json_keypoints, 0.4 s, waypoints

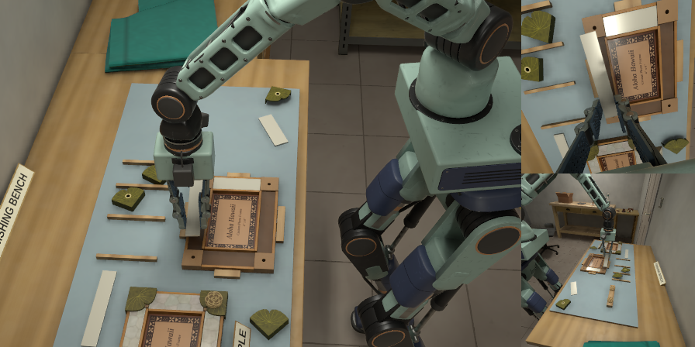R 516 117 79, 0 6 -100, -100 9 0, 26. Base. Camera 457 893 1037, -6 -67 -74, -100 10 -1
{"arm": {"points": [515.5, 109.6, 199.0, 538.6, 114.7, 79.2, 493.2, 118.9, 79.3]}, "base": [0.0, 0.0, 0.000]}

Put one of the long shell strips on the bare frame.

{"arm": {"points": [516.0, 118.3, 185.8, 536.7, 122.5, 66.0, 497.4, 128.9, 66.0]}, "base": [-0.1, -0.1, 0.000]}
